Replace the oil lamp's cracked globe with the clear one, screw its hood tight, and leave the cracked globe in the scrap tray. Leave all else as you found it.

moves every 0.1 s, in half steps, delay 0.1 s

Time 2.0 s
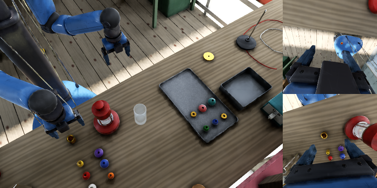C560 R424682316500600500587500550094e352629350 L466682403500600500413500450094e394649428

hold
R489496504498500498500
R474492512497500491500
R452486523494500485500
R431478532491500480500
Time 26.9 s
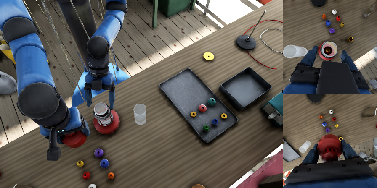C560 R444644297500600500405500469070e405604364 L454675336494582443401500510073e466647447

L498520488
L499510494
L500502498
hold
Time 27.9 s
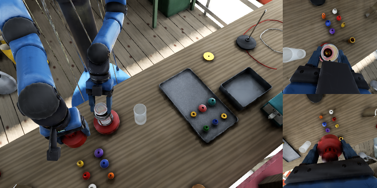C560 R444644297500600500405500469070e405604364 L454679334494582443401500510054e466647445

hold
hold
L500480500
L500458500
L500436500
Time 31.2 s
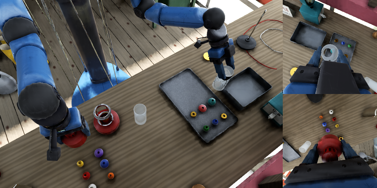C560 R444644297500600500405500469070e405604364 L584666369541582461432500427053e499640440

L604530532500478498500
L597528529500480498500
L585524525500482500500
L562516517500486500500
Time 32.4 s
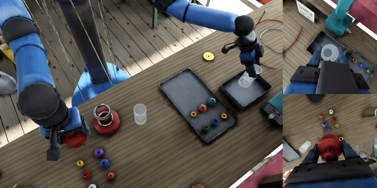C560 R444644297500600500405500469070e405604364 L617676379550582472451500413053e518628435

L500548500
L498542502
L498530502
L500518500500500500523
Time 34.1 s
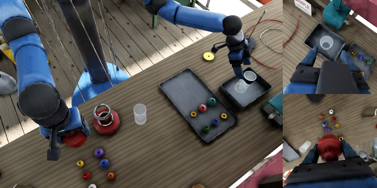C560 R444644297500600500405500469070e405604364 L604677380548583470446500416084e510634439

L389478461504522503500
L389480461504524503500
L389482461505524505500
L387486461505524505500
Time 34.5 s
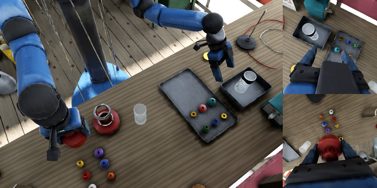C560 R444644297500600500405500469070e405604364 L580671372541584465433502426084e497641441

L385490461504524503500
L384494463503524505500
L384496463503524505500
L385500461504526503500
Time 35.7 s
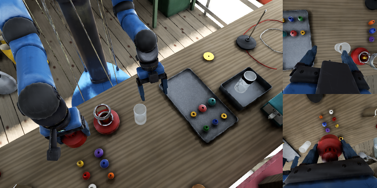C560 R444644297500600500405500469070e405604364 L504675347513590458404501471084e474646445

L435514478502514502500
L459508488502508502500
L481504495
L494500499500502502500
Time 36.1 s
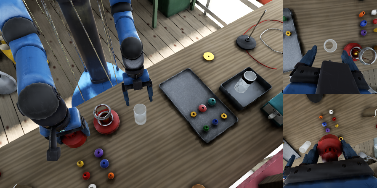C560 R444644297500600500405500469070e405604364 L492678343509591459402500480084e472646443

hold
hold
L501516492
L504534484500500500486
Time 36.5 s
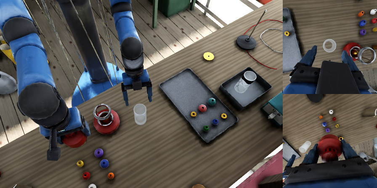C560 R444644297500600500405500469070e405604364 L491678343508591459402500481084e472646443

L505540482
L505538482
L504532484
L503524490
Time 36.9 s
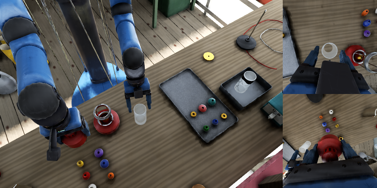C560 R444644297500600500405500469070e405604364 L492687339508591459402500481070e472646441

L501512496
hold
hold
L500500500500500500474
hold
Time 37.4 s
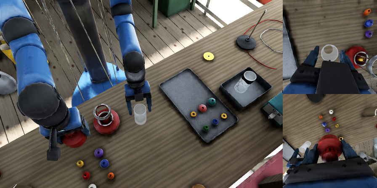C560 R444644297500600500405500469070e405604364 L493690338508591459402500481070e472645440

hold
hold
hold
hold
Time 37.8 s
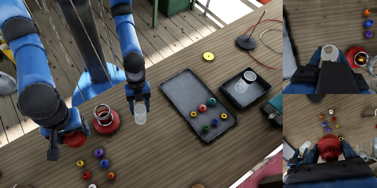C560 R444644297500600500405500469070e405604364 L493690338508591459402500481053e472645440

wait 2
L500476502
L500452502
L496430499
L492416499500502500500
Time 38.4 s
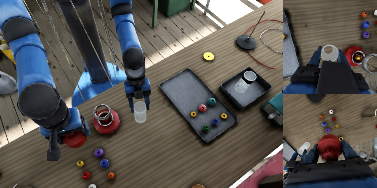C560 R444644297500600500405500469070e405604364 L493683338508591459402500481053e473645439

L476412496500506500500
L458412496500510500500
L438416493500512500500
L422424492500516500500
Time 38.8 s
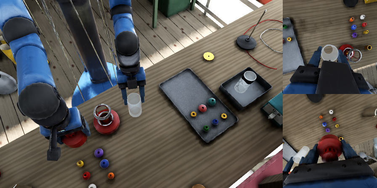C560 R444644297500600500405500469070e405604364 L486664337506591458401500486053e472644435

L410438491500520500500
L402456490500522500500
L404480490500522500500
L416498492500520502500
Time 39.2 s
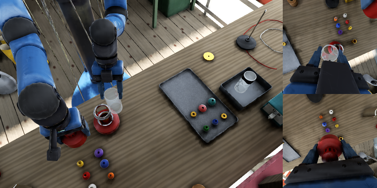C560 R444644297500600500405500469070e405604364 L466652335500591458400500501053e468641428

L440506495500514502500
L462504498500508500500
L482502499500504500500
hold
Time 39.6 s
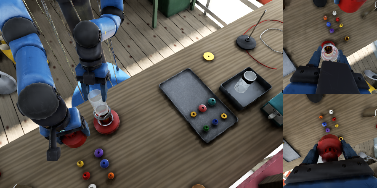C560 R444644297500600500405500469070e405604364 L454653334496591458401500510053e464641427

hold
hold
hold
L500506502
L500516502
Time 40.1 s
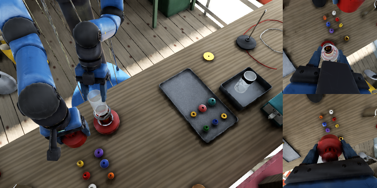C560 R444644297500600500405500469070e405604364 L454653334495591458401500510053e464641427

L500518502
L500518502
L500524502
L500532502
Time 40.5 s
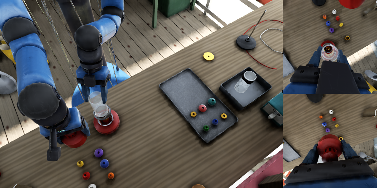C560 R444644297500600500405500469070e405604364 L454657334495591458401500510053e464641429

L500546502
L500558502
L500558500
L500550502
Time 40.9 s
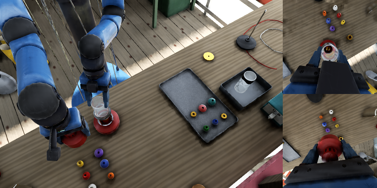C560 R444644297500600500405500469070e405604364 L454668334495591458401500510053e464643433

L500538502
L500526502
L500520502
L500516502
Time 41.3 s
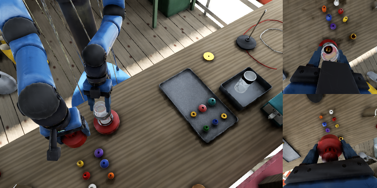C560 R444644297500600500405500469070e405604364 L454677334495591458401500510053e465644435

L500508500
hold
hold
hold
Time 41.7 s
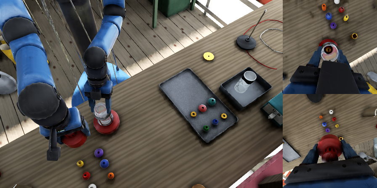C560 R444644297500600500405500469070e405604364 L454679334495591458401500510053e465644436

hold
hold
hold
hold
L500498502500500500523
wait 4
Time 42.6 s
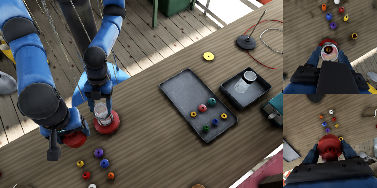C560 R444644297500600500405500469070e405604364 L454679334495591458401500510067e465644436

hold
hold
hold
L501476510500500500518
R501502504 L504454525
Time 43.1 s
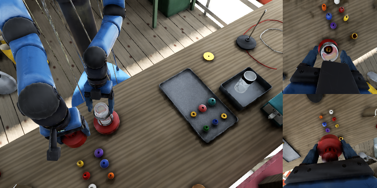C560 R444644297500600500405500469070e405604364 L454679334495591458401500510076e465644436

R505512521500498500500 L518446545500496500500
R512528542500494500500 L537450562500490500500
R518546569500490500500 L557472577500484500500
R523558588500486500500 L574492588500480500500
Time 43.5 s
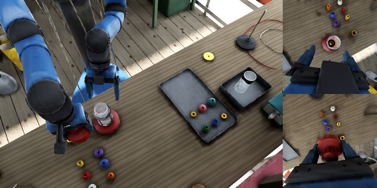C560 R446649303500600500406500466070e405609367 L460668345498591458400500505094e466646442

R524564595500486500500 L579500593502478500500
R523564592502486500500 L580500591502478500500
R520562586502486500500 L572500584500478500500
R517554575500488500500 L564502574500480500500
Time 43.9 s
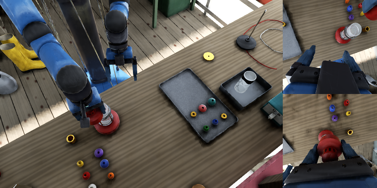C560 R452663324500600500410500456070e403624382 L477667365504591458401499489094e468649459

R514538555500492500500 L547502553500486498500
R509524536500494498500 L529502535502490498500
R504512517 L516502516
hold
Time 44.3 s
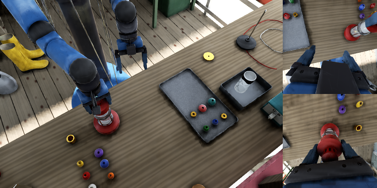C560 R454671335500600500413500450070e401631391 L486667376508591459402499479094e466649470

R500500498502500500500
hold
hold
hold
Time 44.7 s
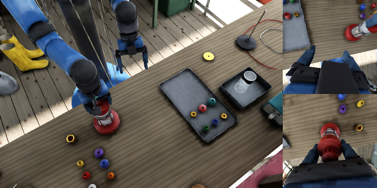C560 R454671335500600501413501450070e401631392 L486668376508591459402499479094e466649470

hold
R500498502
hold
hold
R498514500
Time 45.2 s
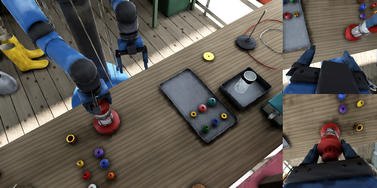C560 R454671335500600501413500450070e401631392 L486667376508591459402499479094e466649470

R498530500
R498532500
R500526500
R500520500
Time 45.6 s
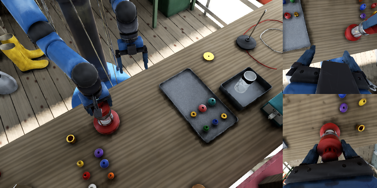C560 R454676335500600501413500450070e401632392 L486667376508591459402499479094e466649470

R500514500
R500506500
hold
hold
